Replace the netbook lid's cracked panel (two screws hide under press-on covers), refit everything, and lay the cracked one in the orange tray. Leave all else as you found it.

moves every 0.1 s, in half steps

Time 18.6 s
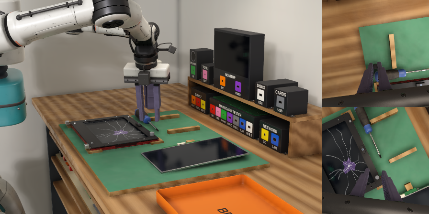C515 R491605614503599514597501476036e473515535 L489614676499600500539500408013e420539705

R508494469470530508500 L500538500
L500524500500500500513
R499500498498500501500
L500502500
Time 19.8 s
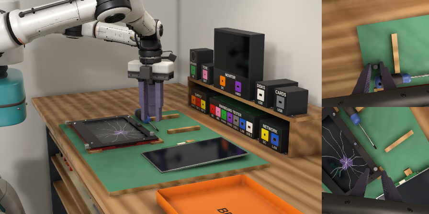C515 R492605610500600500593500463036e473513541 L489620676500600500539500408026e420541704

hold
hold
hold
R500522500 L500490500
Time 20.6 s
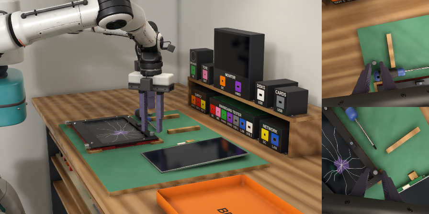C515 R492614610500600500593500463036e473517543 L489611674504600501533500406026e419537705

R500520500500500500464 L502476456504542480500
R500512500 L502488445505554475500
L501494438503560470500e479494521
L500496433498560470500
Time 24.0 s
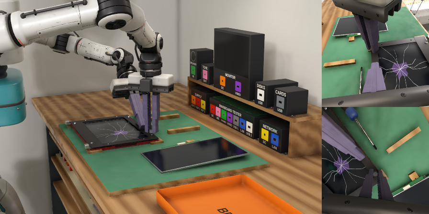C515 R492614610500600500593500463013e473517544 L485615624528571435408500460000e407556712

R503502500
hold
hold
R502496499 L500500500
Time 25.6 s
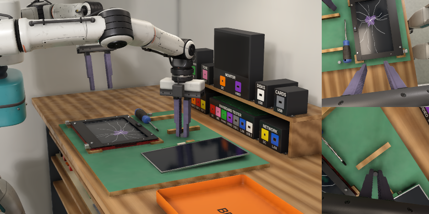C515 R516619616500600500593500462013e473531558 L448593666510597479408501460050e383531728

L422460571537500518500
R500502500 L450476543523500511500
L483492514
hold
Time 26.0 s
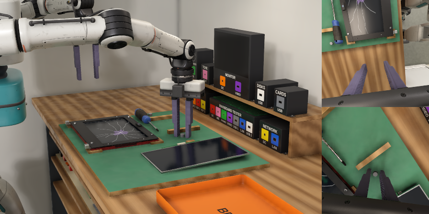C515 R516620616500600500593500462026e473531558 L435586678501600499408501460050e380527729

hold
hold
hold
R500492500
R497482503500498500514
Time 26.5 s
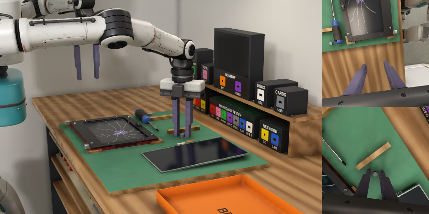C515 R516619616500600500593500462026e473530558 L435586678500600500408500460050e380527729

R488470516502490499500
R475464532504480499500
R461472553507470499500 L498500501
R447482567507460499500
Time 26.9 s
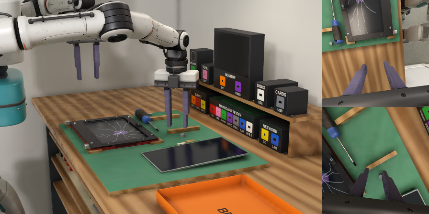C515 R511613623501600503597500476040e472526558 L435586678500600500408500460050e380527729

R441488573507456499500
R441488573507456499500
R441486573508458501500
R441486573508458501500
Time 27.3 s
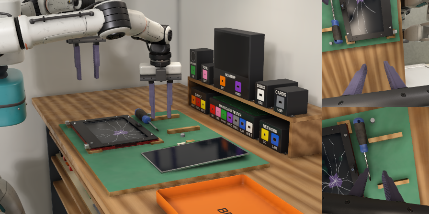C515 R498610639499600509600500510040e470526566 L435586678500600500408500460050e380527729

R441488573507458502500
R444488567508460503500
R466492540505476503500
R491498514503492500500
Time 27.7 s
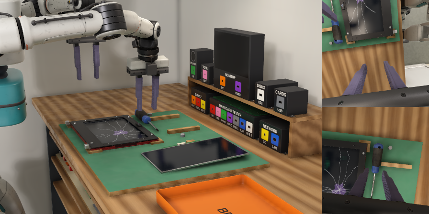C515 R487607652495599513593500536040e467527574 L435586678500600500408500460050e380527729

hold
hold
R502522499
R500542500
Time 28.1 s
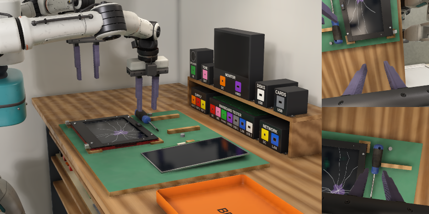C515 R487609653495599513593499537040e467528574 L435586678500600500408500460050e380527729

R500546500
R500536500
R500528500
R501520502
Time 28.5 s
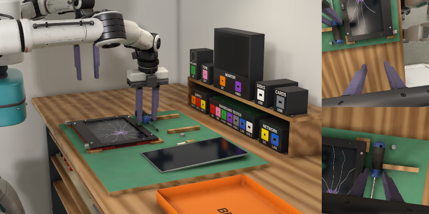C515 R487618653495599513593500537040e467533575 L435586678500600500408500460050e380527729

R500512500
hold
hold
R500498500500500500460
hold
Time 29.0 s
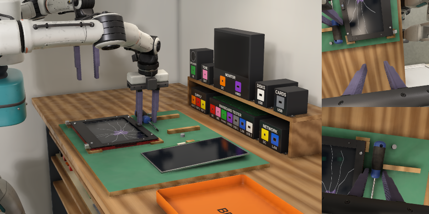C515 R487619653495599513593500537040e467534575 L435586678500600500408500460050e380527729

R500500500
hold
hold
hold
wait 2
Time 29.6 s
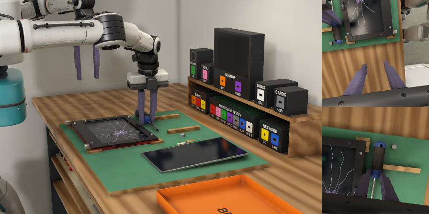C515 R487619653495599513593500537026e467534575 L435586678500600500408500460050e380527729

R500488500
R500476497e502480496
R494462484505500503500e515466466
R485452465514500507500 L503498492497500500504
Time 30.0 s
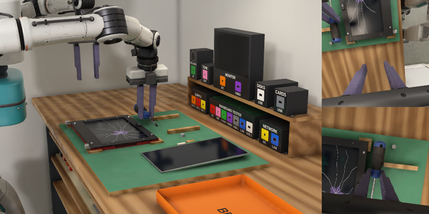C515 R486613650494598516593500537026e468530572 L435586678500600499408500460050e380526729

R477452443523498511500 L519486454483498496500
R468456430530498513500 L535472416469494492500
R465458424532498515500 L542466402462490490500
R465458424530498516500 L544466401461490489500
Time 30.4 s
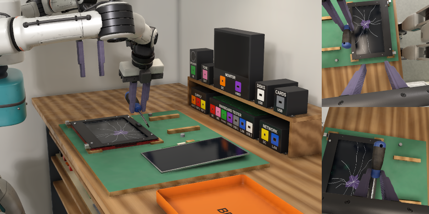C515 R479603635485591538593499538026e475525541 L442580660506597477410495456054e384527728

R465458424530498516500 L544466401461492486500e519504494
R464458422532498515500 L545464400461492486500e519502494
R466458421532498515500 L544462401461490486500
R467458423532498515500 L544462401460490485500
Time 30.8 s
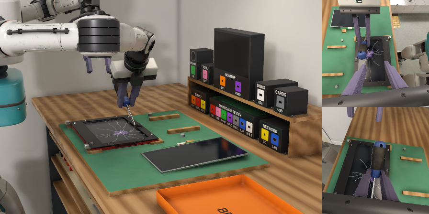C515 R471594618476578559592499538026e470530510 L452572637518585451413491452054e390528726

R467458423532498515500 L544462401460492485500
R470460426529498515500 L541462411464492483500
R482474455518498508500 L525476446478494490500
R494492487505498503500 L507492483492498497500
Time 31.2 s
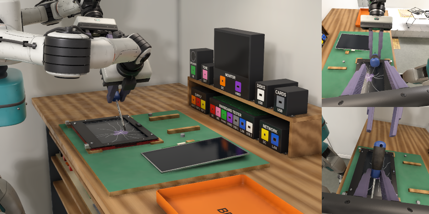C515 R466587605471564571592499539026e457536489 L459566622527571435414487450054e395531724

R498500501
hold
hold
hold
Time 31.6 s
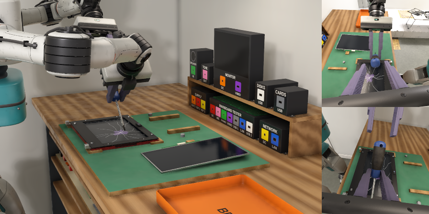C515 R466587605470565570592500539026e457536489 L459566622528571435414487450054e394532724

L505514490
L510528478
L512536468
L514538467e529506485
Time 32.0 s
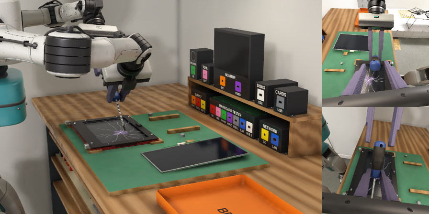C515 R466587605470565570592500539026e457536489 L461572617527571435414487450054e398534722

L515536468
L515532471
L510524478
L505516485
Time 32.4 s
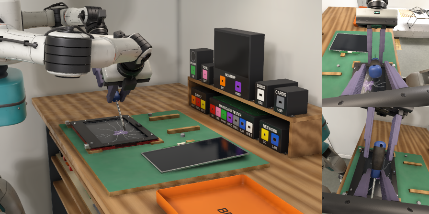C515 R466587606470565570592500539026e457536489 L463578611527571435414487450054e404535718

L503508492
L500502497
hold
L500500500500500500460
L500500500500500500460
L500500500500500500460
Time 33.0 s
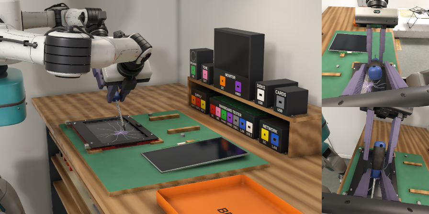C515 R466587606470565570592500539026e457536489 L464579610527571435414487450054e405536718

hold
hold
L500500500500500500467
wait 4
R500500500500500500524
hold
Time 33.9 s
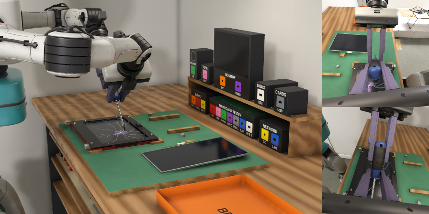C515 R466587605470565570592500539026e457536489 L464579610528571435414488450031e405536718

hold
hold
hold
hold
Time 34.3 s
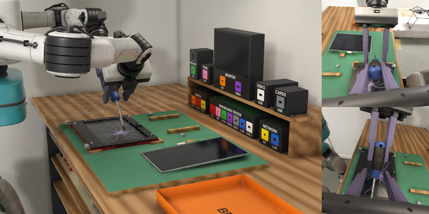C515 R466587606470565570592500539050e457536489 L464579610527571435414487450031e405536718

R507488486
R517464461
R525460444496504498500 L507498499507518502500
R525476438489508496500 L519496497520548504500e557500458
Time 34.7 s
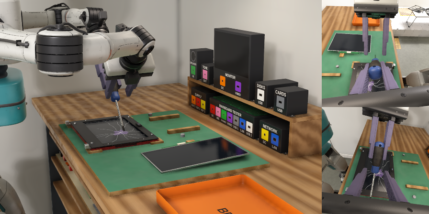C515 R469581598472566570593500538050e453534485 L464579610523573435412488455031e407536716

R525492438485512495500e467482468 L526492496528568505500
R532514427475522493500 L531488496533582501500
R533536413461532489500 L537484500536590495500
R533552404452538491500 L542488503536596487500
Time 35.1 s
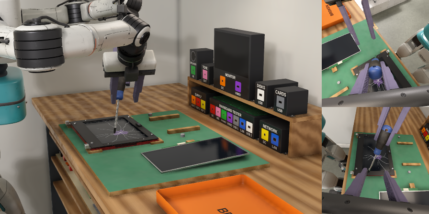C515 R475584582487580559598500522050e445531478 L471576610486587452401491512031e427530694

R538552400449540494500 L551486506537600478500
R535550397449540497500 L556486507533600471500
R531548396449540499500 L561484505528600465500
R528546396449540505500 L565484504521600460500
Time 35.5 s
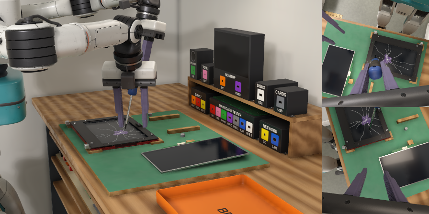C515 R483595559502597526600500491050e444530476 L482573610482598488436497577031e437519664

R528544398450538509500 L569484500514598458500
R518532429464526508500e520492517 L551488501509570471500
R506512473486512502500e511488512 L523494502502528487500
R500500497497502500500
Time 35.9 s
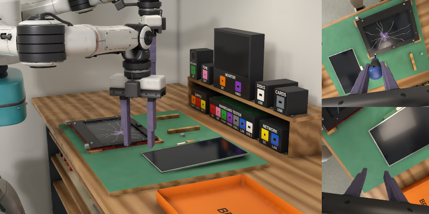C515 R487602543500600501596500470050e447529479 L492571610500600500481500598031e437516658

L500498500500500500500
hold
hold
hold
hold
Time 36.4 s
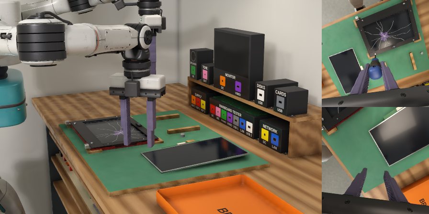C515 R487602544500600500596500471050e447528479 L492570610500600500481500598031e436516658

R500500503
hold
hold
L501514502500498500500
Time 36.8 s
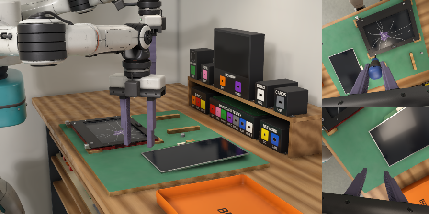C515 R487602544500600500596500471050e448528480 L492571610500600500481500598031e437516658

L501528502500496500500
L501534502499494498500
L501532502
L501526502500498500500
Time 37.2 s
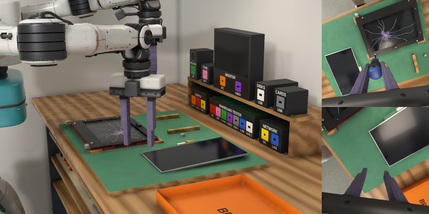C515 R487601544500600500596500471050e448528480 L493578610500600500478500598031e437520660

L500520500501490502500
L500510500500452500500
R500500500 L498510501500410500500
L500508503500390500500
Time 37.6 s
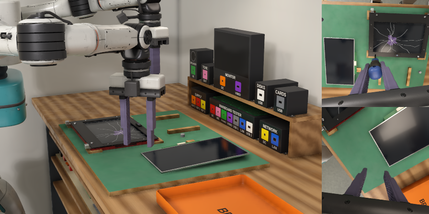C515 R486601544500600500596500471050e447528480 L493579610500600500436500577031e437520660

L500508500500386500500
L500508500500386500500
L500508500500386500500
L498508501500386500500
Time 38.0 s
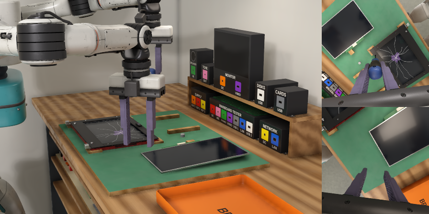C515 R486601544500600500596500471050e447528480 L492579610500600500400500501031e437520660

L498508501500386500500
L500508500500386500500
L500508500500386500500
L500508500500386500500e500490500
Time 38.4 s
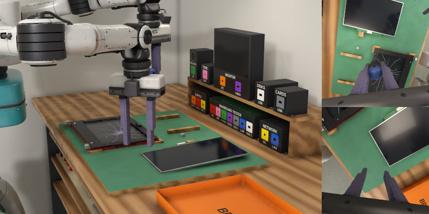C515 R486601544500600500596500471050e447528480 L492579610500600500435500424031e437518661

L500508500500388500500
L500508500500388500500
L500508500501386502500
L500508500501386502500
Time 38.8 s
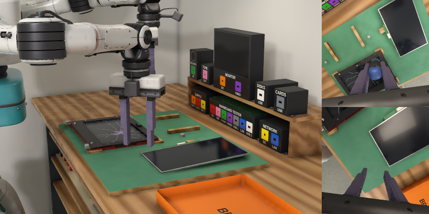C515 R486601544500600500596500471050e448528480 L492579610500600500516500401031e436516661

L499508498501386502500
L500508500500386500500
L500508500500386500500
L502508499501386502500
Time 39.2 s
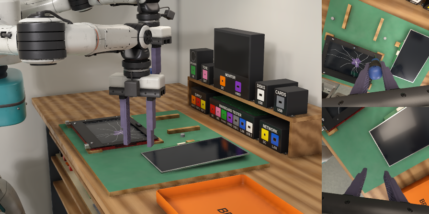C515 R486601544500600500596500471050e448528480 L492579610501600499586499448031e436515661

L502508499501386502500
L500508500501386502500
L500508500500394500500
L500508500500434500500
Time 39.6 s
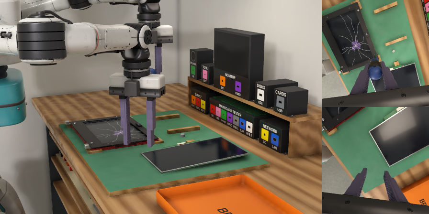C515 R486601544500600500596500471050e448528480 L492579610501600500597499525031e436513659

hold
hold
hold
L500498500
L500488500501508502500
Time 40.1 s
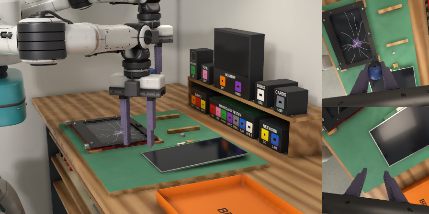C515 R487602544500600500596500471050e448528480 L492579610500600500596500528031e435512659

L500488500501548502500
L497494500500590500500
L498498501500608500500
L498500501500612500500
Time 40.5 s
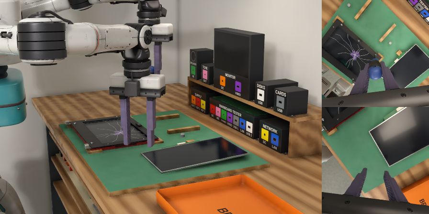C515 R487601544500600500596500471050e448528480 L492577610500600500592500462031e436513659

L500500500500612500500
L500500500500612500500
L500500500500614500500
L498500501500614500500
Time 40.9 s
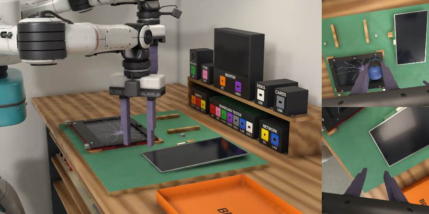C515 R487601544500600500596500471050e448528480 L492577610500600500530500405031e436515660

L500500503500612500500
L500500503500612500500
L501500502500614500500
L500500500500614500500
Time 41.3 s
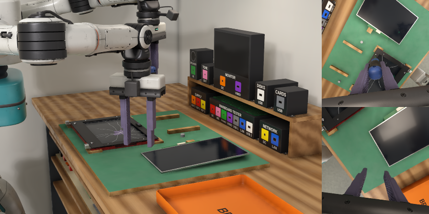C515 R487601544500600500596500471050e448528480 L492577610501600500446500416031e436517661

L500500500500612500500
L503500500500612500500
L503500500501612502500
L500500500501612502500
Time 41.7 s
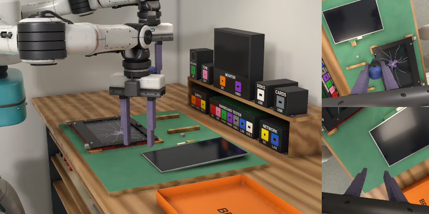C515 R487601544500600500596500471050e448528480 L492578610500600500401500486031e437518660

L500500500500614500500
L502500499500614500500
L502500499500612500500
L502500499500612500500
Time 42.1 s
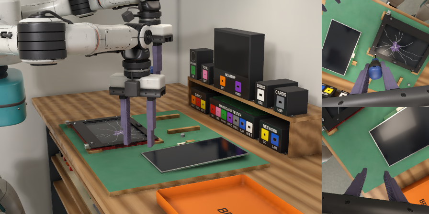C515 R487601544500600500596500471050e448528480 L493578610500600500425500566031e437519660

L500500500500614500500
L499502498501606502500
L499508498501564502500
L502514499500514500500
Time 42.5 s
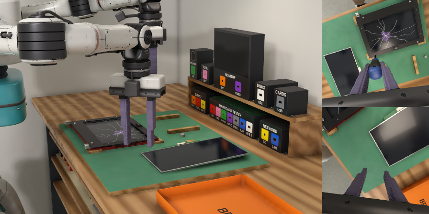C515 R487601544500600500596500471050e448528480 L493579610500600500476500597031e437521660

L501510502500456500500
L500506503500408500500
L498506501500390500500
L500506503500386500500
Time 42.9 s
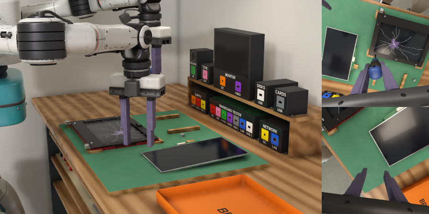C515 R486601544500600500596500471050e448528480 L493579610500600500422500562031e437520660

L498506501500384500500
L498506501500384500500
L498506501500386500500
L500506500500386500500
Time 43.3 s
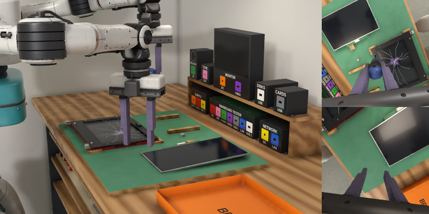C515 R486601544500600500596500471050e448528480 L492579610500600500402500480031e437520661

L500506500500384500500
L500506500500384500500
L500506500500384500500e499488498
L500506500500384500500
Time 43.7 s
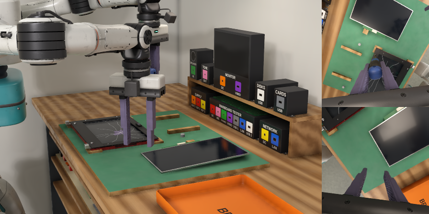C515 R486601544500600500596500471050e448528480 L492579610500600500452500412031e437518661

L500506500500386500500
L499506498500386500500
L500506500501384502500
L500506500501384502500
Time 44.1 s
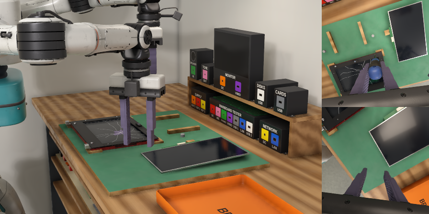C515 R486601544500600500596500471050e448528480 L492579610500600500536500407031e436516660

L500506500500386500500
L500506500500386500500
L500506500501384502500
L502506499501384502500
